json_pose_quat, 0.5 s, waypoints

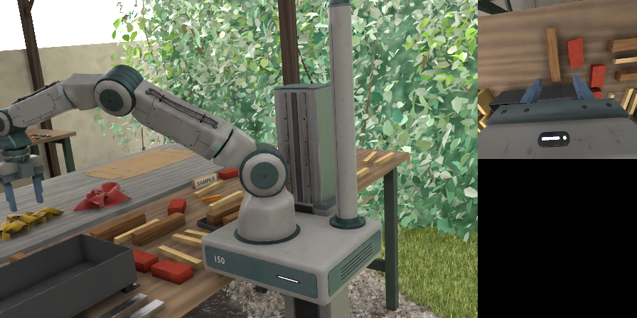R 372 -571 211, 0 0 -100, -100 1 0, 64. Base. Camera 952 686 585, -74 -63 -24, -63 77 -9
{"arm": {"position": [0.372, -0.571, 0.211], "rotation": [0.001, -0.704, 0.710, 0.002], "gripper": 0.064}, "base": [0.000, 0.000, 0.000]}

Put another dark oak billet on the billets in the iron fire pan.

{"arm": {"position": [0.387, -0.575, 0.052], "rotation": [0.001, -0.711, 0.704, 0.002]}}
